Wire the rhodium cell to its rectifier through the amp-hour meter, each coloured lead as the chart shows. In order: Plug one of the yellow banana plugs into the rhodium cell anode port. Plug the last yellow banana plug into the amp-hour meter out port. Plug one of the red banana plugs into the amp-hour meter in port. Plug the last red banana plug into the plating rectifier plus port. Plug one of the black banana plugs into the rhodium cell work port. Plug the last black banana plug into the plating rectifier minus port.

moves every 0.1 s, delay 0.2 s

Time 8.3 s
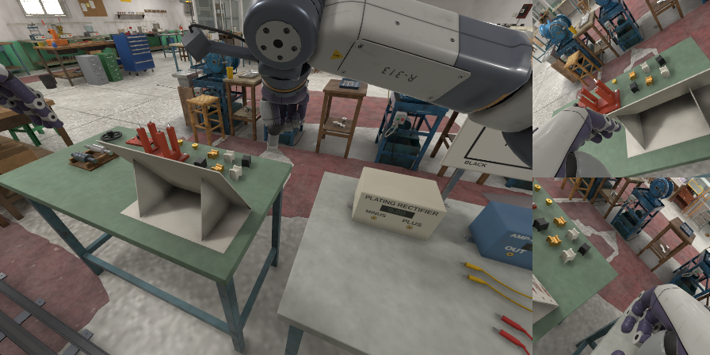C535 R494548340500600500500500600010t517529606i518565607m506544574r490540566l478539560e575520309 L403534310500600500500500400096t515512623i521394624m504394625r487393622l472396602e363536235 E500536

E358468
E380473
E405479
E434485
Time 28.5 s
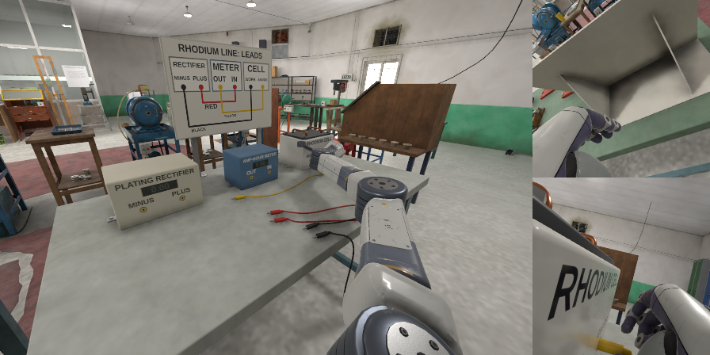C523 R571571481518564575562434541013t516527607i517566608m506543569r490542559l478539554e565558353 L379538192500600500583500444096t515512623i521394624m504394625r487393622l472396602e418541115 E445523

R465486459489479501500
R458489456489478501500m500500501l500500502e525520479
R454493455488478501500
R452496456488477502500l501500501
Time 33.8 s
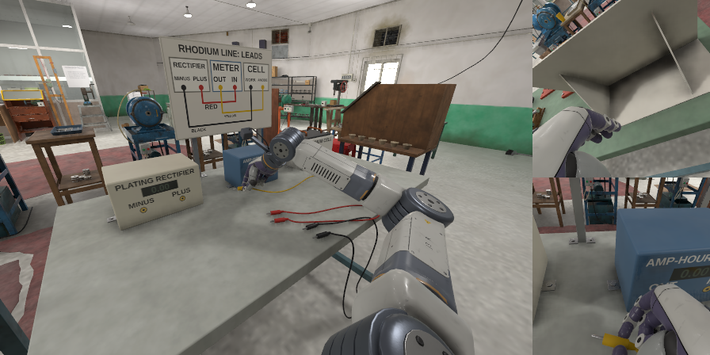C523 R483573400450586487488509599001t517535606i518557608m507543566r490541558l479540553e579562345 L379538192500600500583500444096t515512623i521394624m504394625r487393622l472396602e418541116 E445523

R532486510490531502500t501506498i501494497
R529502514490531502500t501507497i501493496m500501499r500501499l500501499
R520516516490531501500
R508522514491531501500t501508496i501492496r499501499
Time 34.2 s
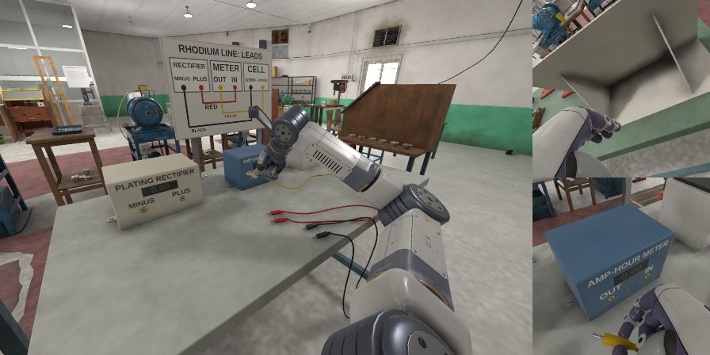C523 R493564403445583498530521593000t518535606i519556608m507544564r490542557l478541552e577560347 L379539192500600500583500444096t515512623i521394624m504394625r487393622l472396602e418541116 E445523

R501522512491531501500
R497518509492528501500t501505498i501495498m500500499
R496513506493523501500t501503499i501497499
R497508503495516500500m500500501r500500501l501499501
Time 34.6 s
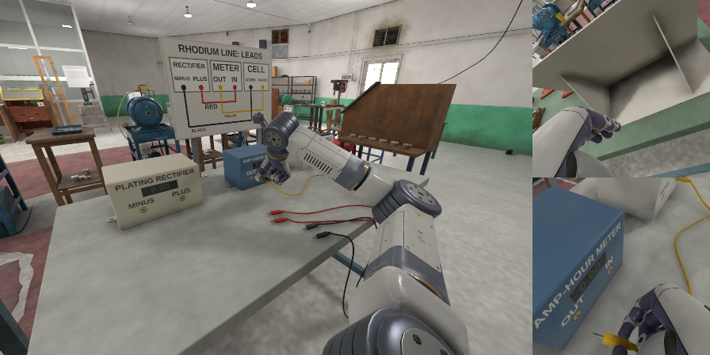C523 R497572409445583511564533569001t518535606i519556608m507545563r490543556l478542551e574559349 L379539192500600500583500444096t515512623i521394624m504394625r487393622l472396602e418541116 E445523

hold
Rm500499502
R500500500500500500500
hold
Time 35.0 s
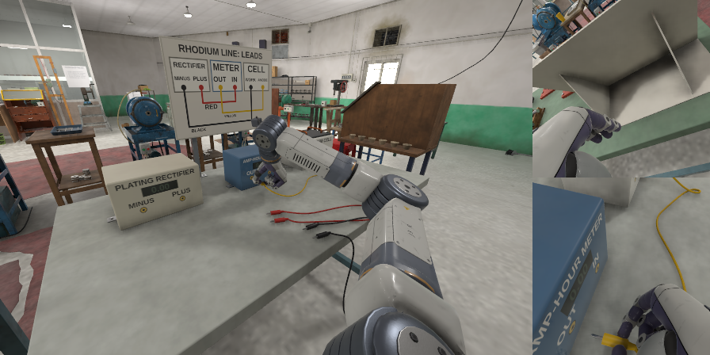C523 R496575410448584517576537554001t518535606i519557608m507545564r490542557l479541552e569557351 L379539192500600500583500444096t515512623i521394624m504394625r487393622l472396602e418541116 E445523

R499500501
R496500506499501500500
R492499511499502501500
R491500511
R493500508500501500500
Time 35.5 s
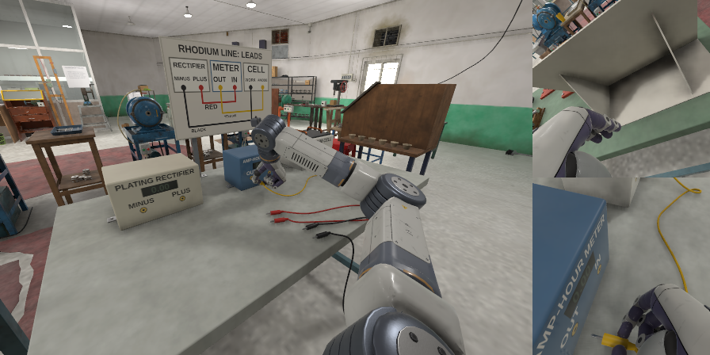C523 R495575412448584517576537553001t518535606i519557608m507544564r490542557l479541552e568557352 L379539192500600500583500444096t515512623i521394624m504394625r487393622l472396602e418541116 E445523

R496500505
R497500504
R497500504
R497500504
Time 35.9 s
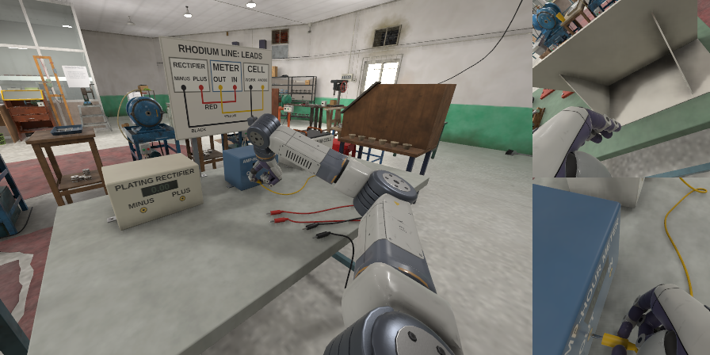C523 R492575415448583517577538552001t518535606i519557608m507544564r490542557l479541552e564555353 L379539192500600500583500444096t515512623i521394624m504394625r487393622l472396602e418541116 E445523

hold
Rt501504498i500496498r500500501l500500501
Rt501505498i500495497r501500500
Ri501494497m500501499r500500499l500500499
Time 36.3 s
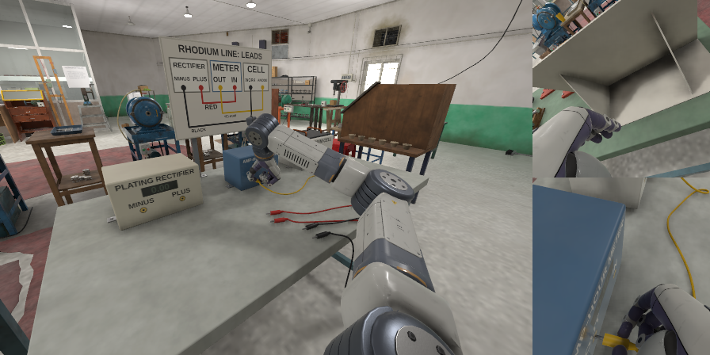C522 R491575416448583517577538552001t518535606i519557608m507544564r490542557l479541552e563555354 L379539192500600500583500444096t515512623i521394624m504394625r487393622l472396602e418541116 E445523

Rt501507497
R499500501t502512494i502489494
R498500503t503518489i503484489m500500501l500500501
R496500504t504520487i504482487m500499500l501500500
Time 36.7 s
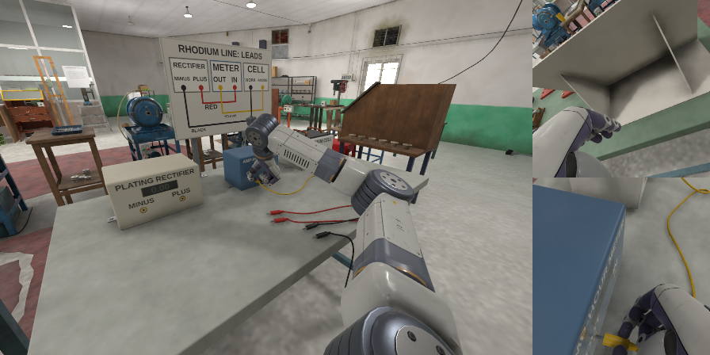C522 R491575416448583517577538552001t517535606i519556608m507545564r490542557l478541551e563555354 L379539192500600500583500444096t515512623i521394624m504394625r487393622l472396602e418541116 E445523

R494500506i504481487m500500499r500501500l500501500
R493500507t504520488
R493500507r500501499
R492500508
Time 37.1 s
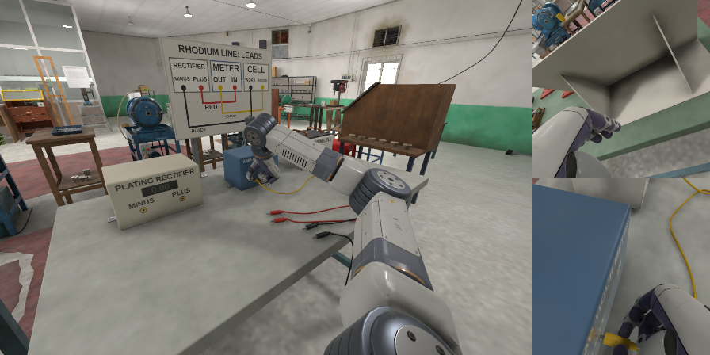C522 R490575417448584517577538552000t517536605i519556608m507545563r490543557l478542551e562554355 L379539192500600500583500444096t515512623i521394624m504394625r487393622l472396602e418541116 E445523

R492501508
R493501506
Rt504519488
hold
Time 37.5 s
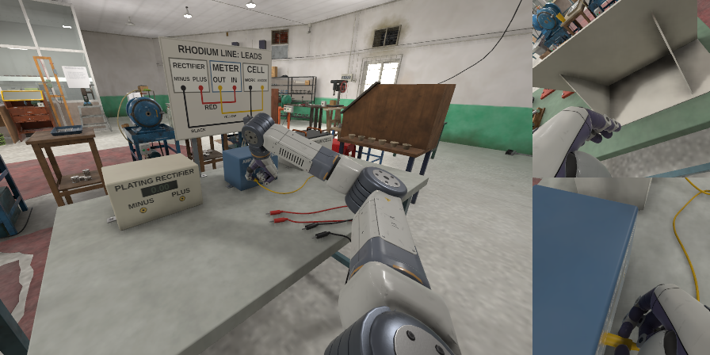C522 R489575418448584517577538552000t516536605i519557608m507545563r490543556l478542551e560554355 L379538192500600500583500444096t515512623i521394624m504394625r487393622l472396602e418541116 E445523

hold
R498500502
R501500500
R503500499
R503500498500500500500
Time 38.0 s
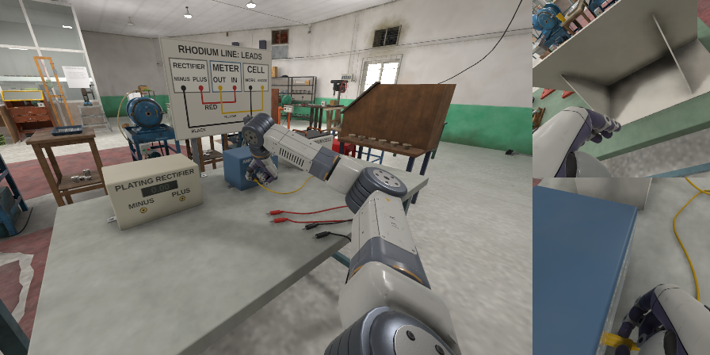C522 R489575418448583517577538552000t515536605i519557608m507545563r490543556l478542551e560554355 L379538192500600500583500444096t515512623i521394624m504394625r487393622l472396602e418541116 E445523

Rt504518489i504482487l501500499
Rt503515491i503485490
Rt503517490i504483489
Rt503519488i504482487
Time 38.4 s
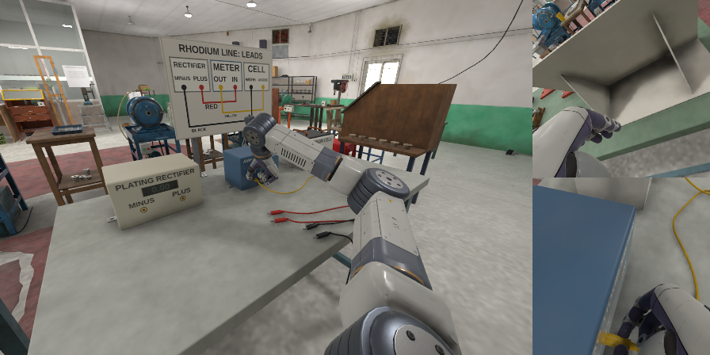C523 R490575418447583517577538552000t517536606i519556608m507545563r490543556l478542551e561554355 L379539192500600500583500444096t515512623i521394624m504394625r487393622l472396602e418541115 E445523

Rt503520487i504481486
Rt501511494i502490494
Rt499500500i500499500
R501500500t500498500i500502500
Rt500496500i499504500
R502497499t501492501i499509499m500499503r500499502l500499501
R505491497t501492501i499509499m500499507r500497504l501498505
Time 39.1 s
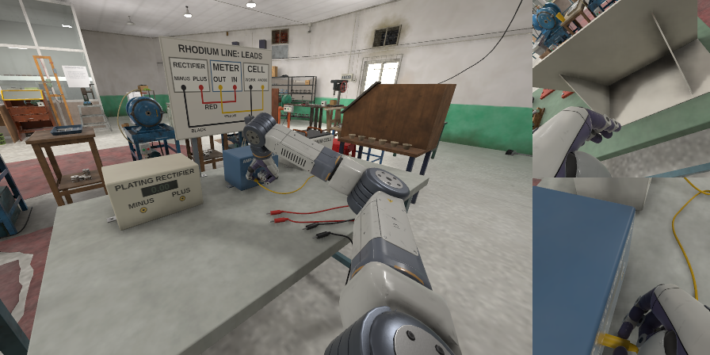C523 R490575418448583517577538552003t516534606i518558609m507545563r490543556l478542550e561554355 L379539192500600500583500444096t515512623i521394624m504394625r487393622l472396602e418541116 E445523

R508485493501496500500t501497500i500505499m500498507r500499505l500498504
R511481487503490499500t500501499i500501500m500499507r500499503l500498506
R514480478506483499500m500500505r500501504l500499504
R518481469508477498500l501499504
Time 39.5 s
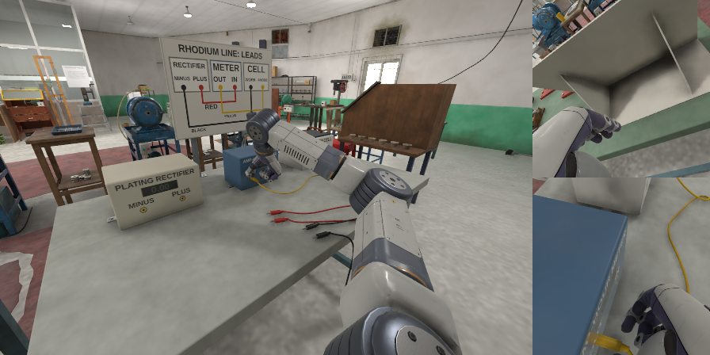C523 R492571416447583516575537555013t517527607i518566608m507543570r490541560l478540555e562554354 L379539192500600500583500444096t515512623i521394624m504394625r487393622l472396602e418541116 E445523

R521484460509473498500r500501503l501500502
R523489454509471497500r500500502
R524496450509471497500l500500501e539527470
R524501448509472498500r500499501
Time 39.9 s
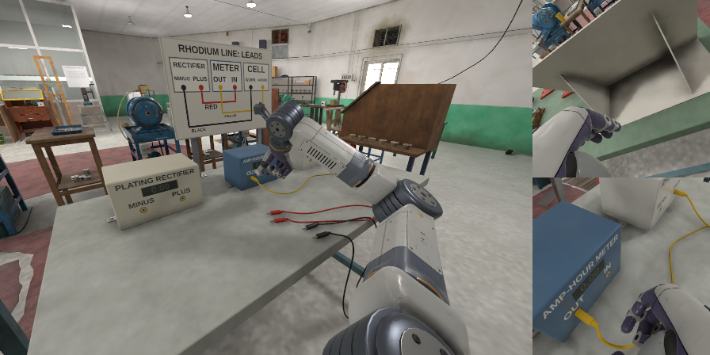C523 R499564402445583509554527579011t517529606i518566608m507543574r490542564l479539559e574559348 L379539192500600500583500444096t515512623i521394624m504394625r487393622l472396602e418541116 E445523

R522507449508472498500r500499501
R520512452508471497500
R517515458508471497500r500499501
R513518466509471498500e520532464
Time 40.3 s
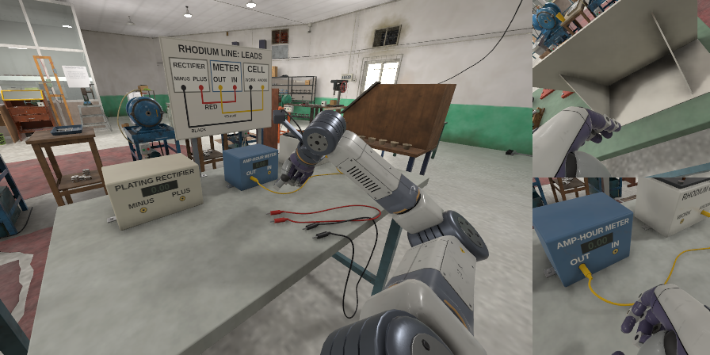C523 R509565382447585499521514597011t517529606i518566608m507543574r490541565l479539560e589570336 L379539192500600500583500444096t515512623i521394624m504394625r487393622l472396602e418541116 E445523

R509518477508473498500e514528470
R505518487506478498500e509521478
R502513494504485499500
R501507497
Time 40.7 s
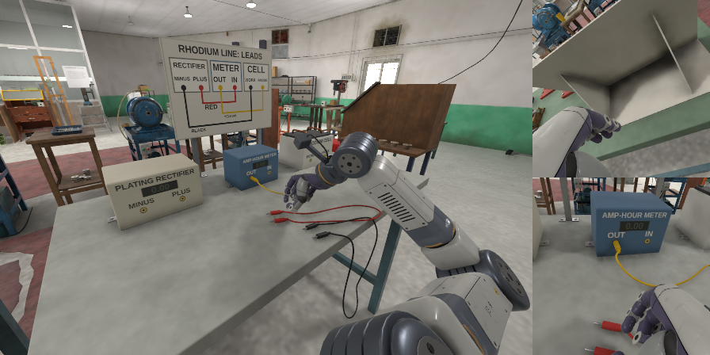C523 R514572369453587490484502599011t517529606i518566608m507543574r490540566l479539560e598582322 L379539192500600500583500444096t515512623i521394624m504394625r487393622l472396602e418541116 E445523

hold
R500500500
hold
R499501501
R496506502
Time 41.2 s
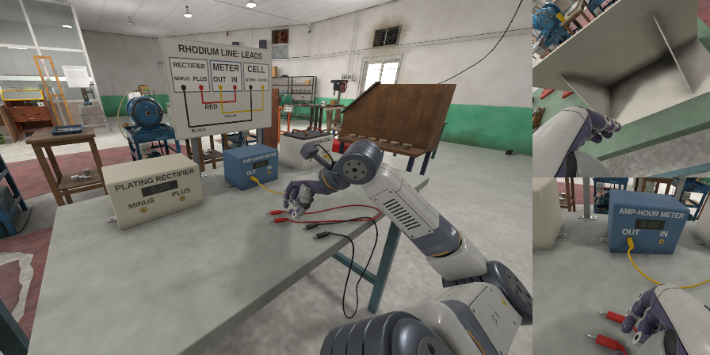C523 R514574368454588488474500597011t517529606i518566608m507543574r490540566l479539560e599585318 L379539192500600500583500444096t515512623i521394624m504394625r487393622l472396602e418541116 E445523

R493513503500500499500
R491518503
R492520503
R495518503e500505496
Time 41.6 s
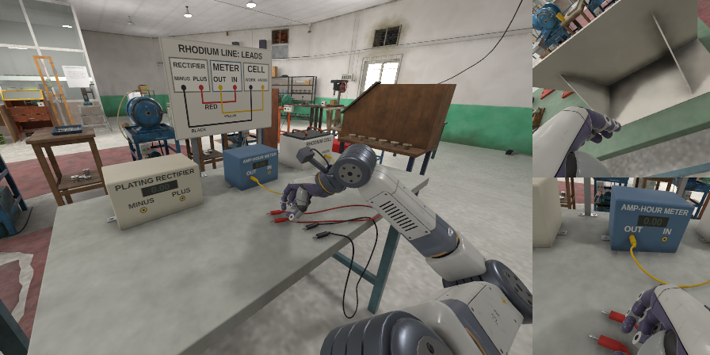C523 R512577369455588488474500597011t517529606i518566608m507543574r490540566l479539560e600584318 L379539192500600500583500444096t515512623i521394624m504394625r487393622l472396602e418541116 E445523

R497514502
R499509501
hold
hold
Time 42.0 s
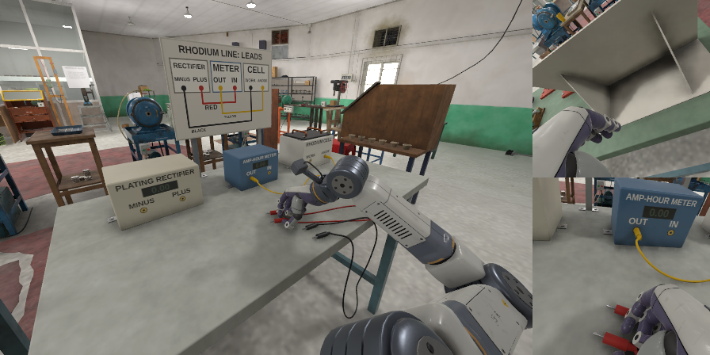C522 R510583370454588489475499597010t517529606i518564607m507543574r490540566l479539560e600586317 L379539192500600500583500444096t515512623i521394624m504394625r487393622l472396602e418541116 E445523

Rt500500501
hold
Rt500504501i500495501
Rt500505500
hold
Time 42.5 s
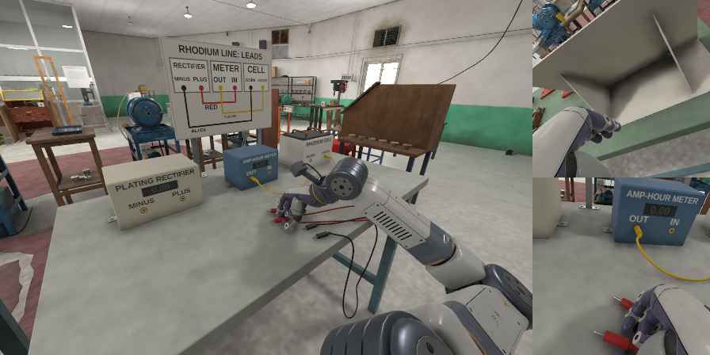C522 R510584370455588488475500597010t518529606i518565608m507543574r490540566l479539560e600586317 L379539192500600500583500444096t515512623i521394624m504394625r487393622l472396602e418541116 E445523

Ri501495500
Ri501495500
Rt500497500i501495500
R500503500499499500500t499500500i500498499
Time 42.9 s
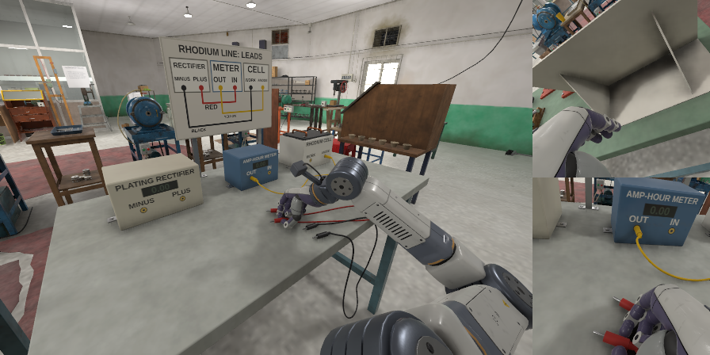C522 R510584370455588489475499597002t518534606i518559608m507543574r490540566l479539560e600586316 L379539192500600500583500444096t515512623i521394624m504394625r487393622l472396602e418541116 E445523

Rt500504499i500496498m500500498r500501498l500501498
Rt500508497i501494496m500500497r500500497l501500497
Rt500508497i501493497m500500497l501501497
R500497501t500508497i501493497m500500497r500500497l501501497
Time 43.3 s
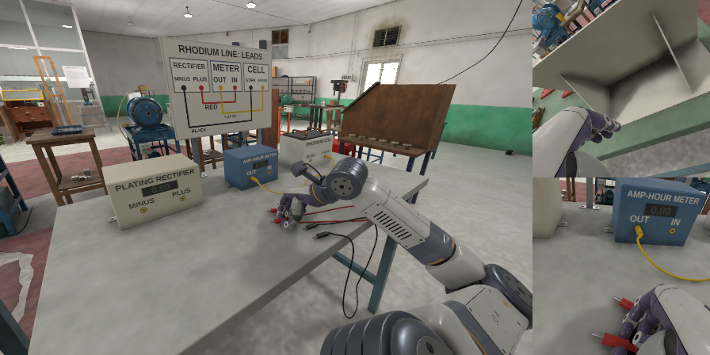C522 R510584370455588488474500597001t518534606i519556607m507544573r490540565l478539559e600586317 L379539192500600500583500444096t515512623i521394624m504394625r487393622l472396602e418541116 E445523

R500489501500501500500m500500497r500500497
R501477506500506500500t500507497m500500497r500500497l500500498
R504467513501515500500t501504498i501496498m500500497r500500497l500500498
R507463526501524499500t501503499m500500497l500500498e488479528
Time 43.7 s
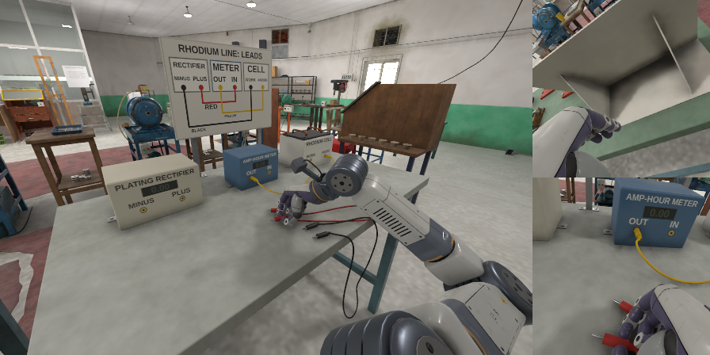C523 R510581370455588488475500597000t517535606i519556608m507544569r490540561l479540555e600585317 L379539192500600500583500444096t515512623i521394624m504394625r487393622l472396602e418541115 E445523

R509466541502529499500t501504498m500500497r500501498l500501498e482476533
R510474555502532499500t500505498i501495498m500501498
R510486563502533499500t500506497i501494497m500501498r500501498l500501498
R507498565502533499500t500507497
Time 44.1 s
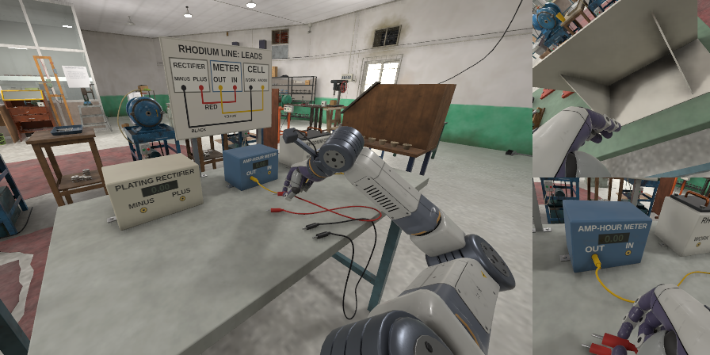C523 R513568383454589505507498600001t518534606i519556608m507544565r490541558l479541553e595577327 L379539192500600500583500444096t515512623i521394624m504394625r487393622l472396602e418541116 E445523

R502508565502533499500i501493496r499501498
R497515559503533498500t501508496i501492495m500500499
R492520548503533498500i501492496r499501499
R489520535503530498500r500502499
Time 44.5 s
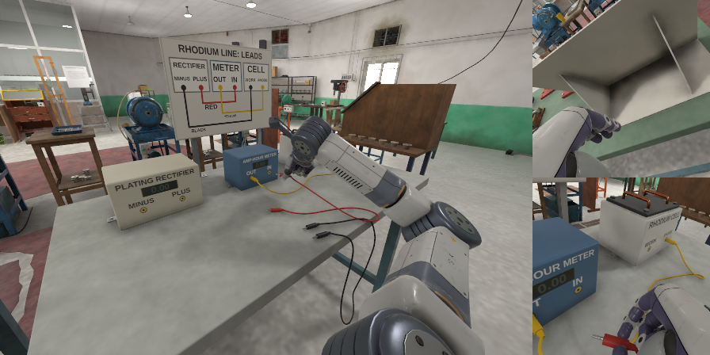C523 R515567410462589525550497587001t517534606i519556608m507545564r490542556l478541551e587567339 L379539192500600500583500444096t515512623i521394624m504394625r487393622l472396602e418541116 E445523

R489517524502525499500
R492512513502517499500
R496506505t501507497i501494496
Rt501504498i501496498
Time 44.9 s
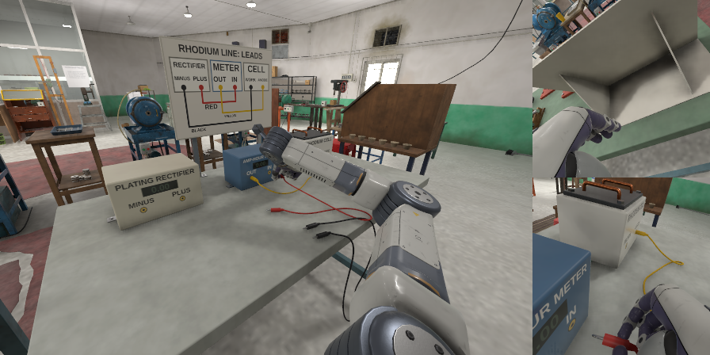C523 R512574423476589539578494562001t517534606i519555608m507545563r490543556l478541551e574559348 L379539192500600500583500444096t515512623i521394624m504394625r487393622l472396602e418541115 E445523

Rm500500501r500499501
R500500500500500500500l500500501
Rm500500502r500499502
R500500501
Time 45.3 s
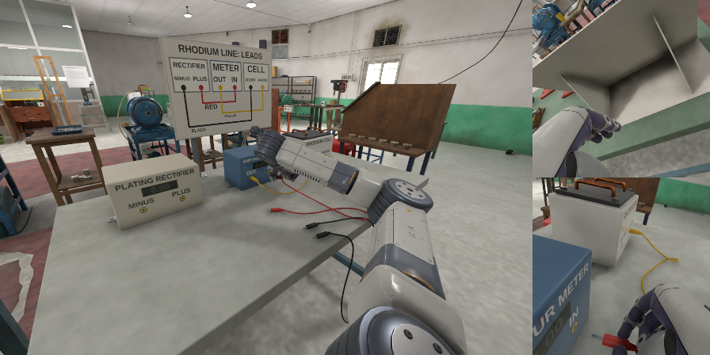C523 R512575424478588541581493559001t517534606i519556608m507545563r490543556l478541551e571559350 L379539192500600500583500444096t515512623i521394624m504394625r487393622l472396602e418541116 E445523

R497500505500501500500
R493500510500503501500
R491500510
R494500508
R496499506
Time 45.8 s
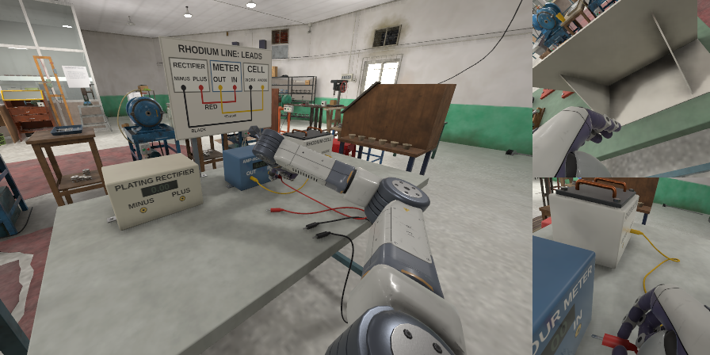C523 R510575426478588542582493557001t517534606i519556608m507545565r490542558l478541552e569558351 L379538192500600500583500444096t515512623i521394624m504394625r487393622l472396602e418541116 E445523

R497500505
R497500504
R497500503
hold
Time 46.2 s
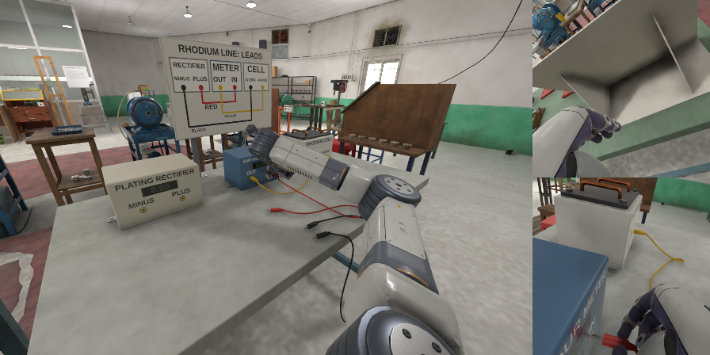C523 R508575428478588542582493557001t517534606i519556608m507545565r490542558l478541552e566557353 L379539192500600500583500444096t515512623i521394624m504394625r487393622l472396602e418541116 E445523

hold
Rt501505498i501495497m500500499r500500499
Rt502506497i501494496r500501499l501500499
Rt502507497i501493496m500500498
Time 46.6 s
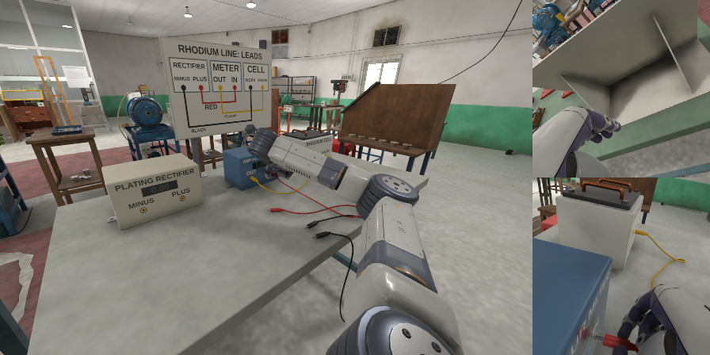C522 R508575429478588542582493556001t517534606i519556608m507545565r490542558l478541552e566557353 L379539192500600500583500444096t515512623i521394624m504394625r487393622l472396602e418541116 E445523

R498501502t502511495i502490494m499500500l501500500
R497501503t503518490i504484490
R495500504t504520488i504481487
R493500505t504521487m500500499
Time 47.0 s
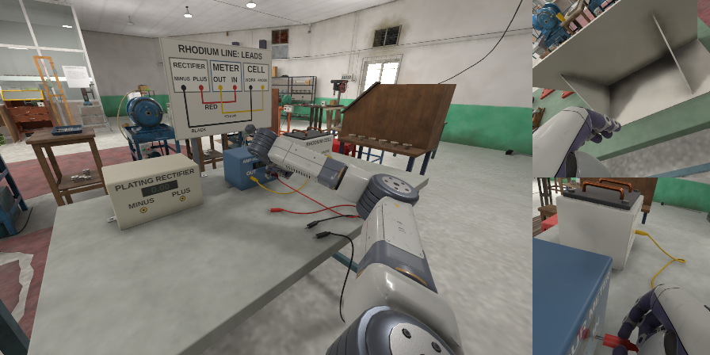C522 R508575429478588542582493556001t517535606i519556608m507545563r490543557l479541551e566557353 L379539192500600500583500444096t515512623i521394624m504394625r487393622l472396602e418541116 E445523

R493501506r500500499l500500499
R492500506
R491501507t505520488
R491501507
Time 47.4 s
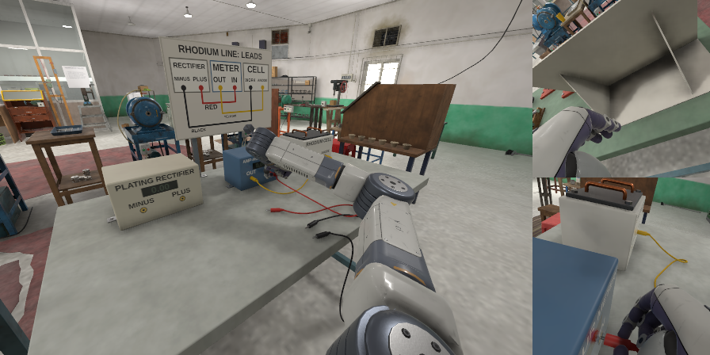C522 R506575430479588542582493556000t516535606i519556608m506545563r490543557l479541552e564557354 L379539192500600500583500444096t515512623i521394624m504394625r487393622l472396602e418541116 E445523

R492501507
hold
hold
hold
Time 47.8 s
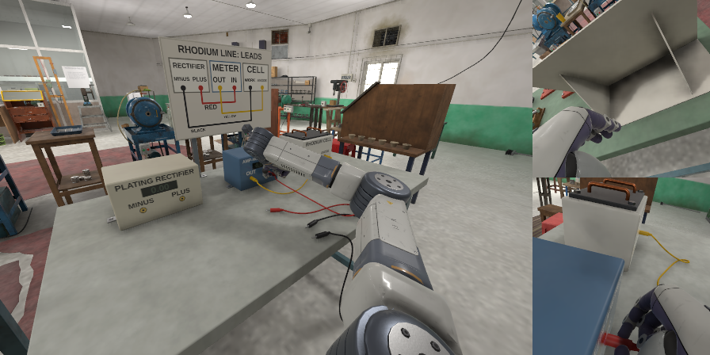C522 R505575432479588542583493556000t515536605i518556608m506545563r490543556l478541551e562556355 L379538192500600500583500444096t515512623i521394624m504394625r487393622l472396602e418541116 E445523

R498500502
R501500500
R502500499
R502500498
Rt503520487
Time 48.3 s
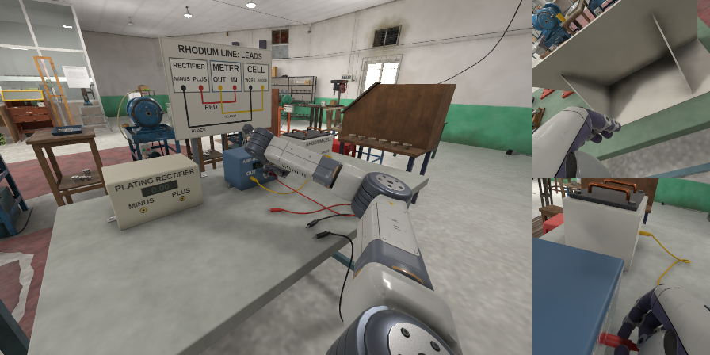C523 R506575431478588542582493556000t516536606i519556608m506545563r490543556l478541551e563556354 L379538192500600500583500444096t515512623i521394624m504394625r487393622l472396602e418541116 E445523

R501500499
hold
hold
Rt501511494i502489494
R501500500t501500500i500499500
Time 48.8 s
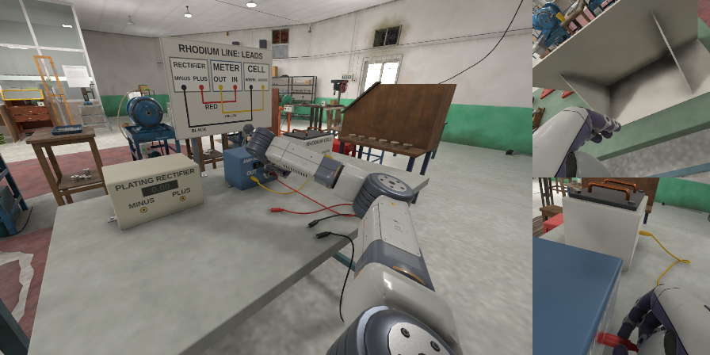C523 R506575431478588542582493557000t517535606i519556608m506545563r490543556l478541551e564557354 L379539192500600500583500444096t515512623i521394624m504394625r487393622l472396602e418541115 E445523

Rt500498500i500502500
R500499500t500496501i499504500
R502494498t500492500i499510499m500499503r500499502l500499501
R504487494500499500500t500492500i499509499m500500506r500497503l500498505
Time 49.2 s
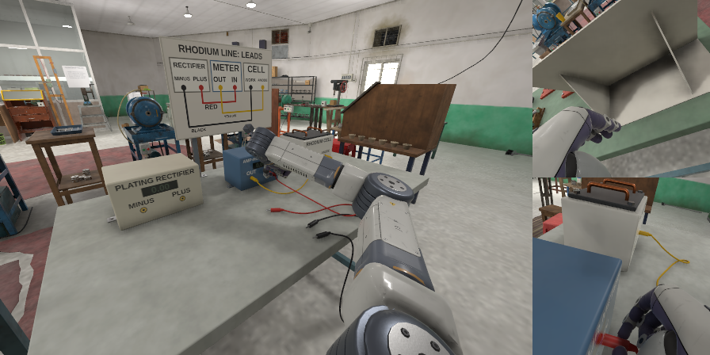C523 R506575431478588542582493557002t517534607i518557609m506545563r490543556l478541551e564557354 L379539192500600500583500444096t515512623i521394624m504394625r487393622l472396602e418541116 E445523

R508481486499494500500t500497499i499505499m500500506r500498506
R510478477499487500500t500501500i500501500m500500506r500499504
R512478464499480501500m500500505r500500503
R511481452498475501500m500499504r500500502l501500502
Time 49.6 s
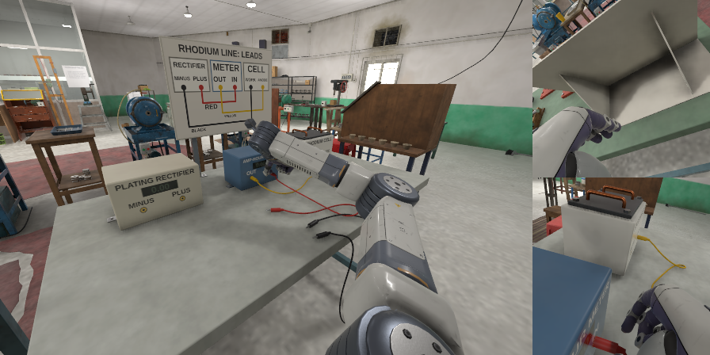C523 R508569427476588540579494561014t517527606i517566608m506544569r490540561l478539555e566557353 L379539192500600500583500444096t515512623i521394624m504394625r487393622l472396602e418541115 E445523

R508488443498473501500m500500502r500500502e538521474 Le500500500
R505496438498473501500i500499500m500500502r500500502e534525473
R502506437498472502500r500500502l500500502
R501513440497472501500r500500502
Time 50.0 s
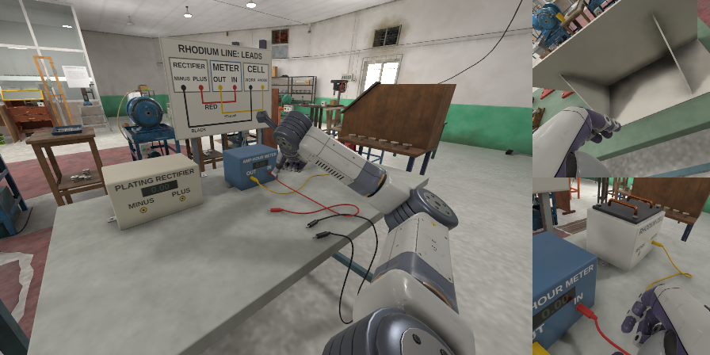C523 R512563408464589529555495583012t517528607i518566608m506543573r490540563l479539557e580562345 L379539192500600500583500444096t515512623i521394624m504394625r487393622l472396602e418541116 E445523

R500518449497472501500l500500502
R499520460497473501500
R499521474498476501500e515524475
R500519486498481501500
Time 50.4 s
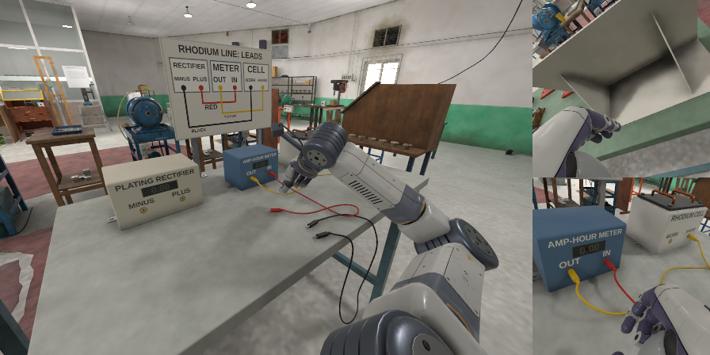C523 R512568385455589511521498598011t517528607i518565608m506544574r490540565l479539559e592572333 L379539192500600500583500444096t515512623i521394624m504394625r487393622l472396602e418541116 E445523

R500512495498489501500
hold
hold
hold
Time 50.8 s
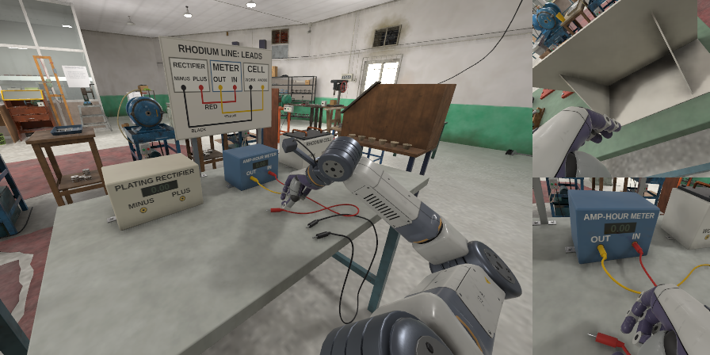C523 R512574379453588499499500600011t517528607i518565608m506544574r490540566l479539560e596580325 L379539192500600500583500444096t515512623i521394624m504394625r487393622l472396602e418541115 E445523

R496506503500498500500
R492513506500497500500
R491519508500497500500
R493521508501497500500
R496519506
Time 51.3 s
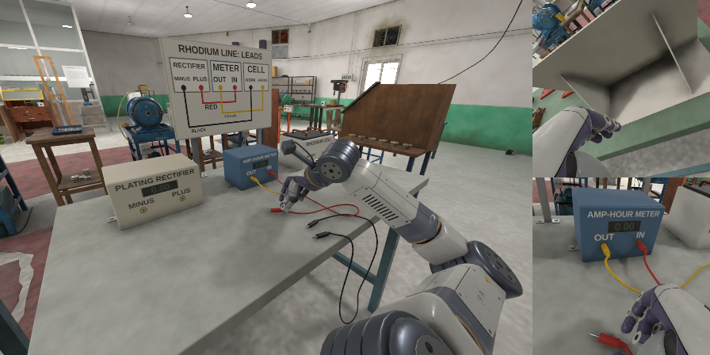C523 R510576380453588498497501600011t517528607i518565608m506544574r490540566l479539560e597579325 L379539192500600500583500444096t515512623i521394624m504394625r487393622l472396602e418541116 E445523

R498514503
R499507501
hold
hold
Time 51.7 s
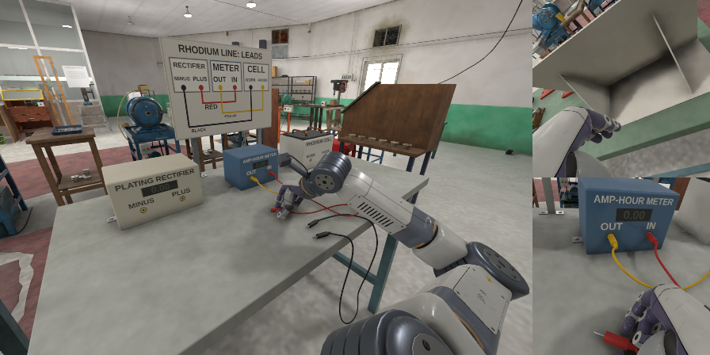C523 R508584382453588497494500600011t517528606i518565608m506544574r490540566l479539560e598580323 L379539192500600500583500444096t515512623i521394624m504394625r487393622l472396602e418541116 E445523

Rt500505500i500495500
hold
Ri500495500
Ri501495500
Ri501495500
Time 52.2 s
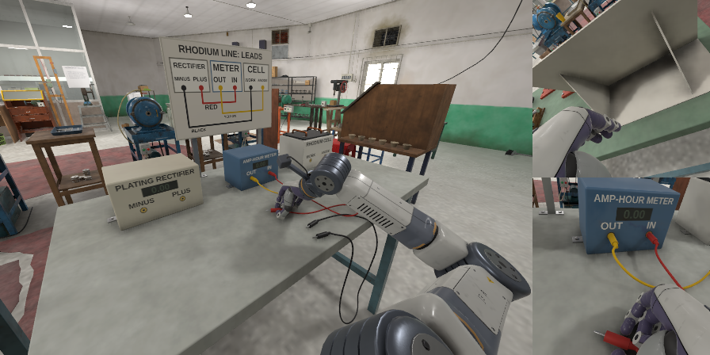C522 R508584382453588498494499600006t518532606i518562608m506544574r490540566l479539560e598580323 L379539192500600500583500444096t515512623i521394624m504394625r487393622l472396602e418541116 E445523

Rt500501500i501495500
Rt500498500i500499500
Rt500501499i500498498m500500499l500500499
Rt500505498i500496497m500500497r500500497l500500497
